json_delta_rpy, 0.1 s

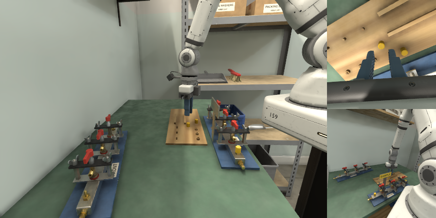R 371 -274 77, 0 0 -100, -66 -75 0, 25. Base. Camera 643 373 320, -23 -92 -31, -97 25 -3

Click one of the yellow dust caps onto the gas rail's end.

{"arm": {"position": {"x": -0.1, "y": -0.1, "z": -6.9}}}
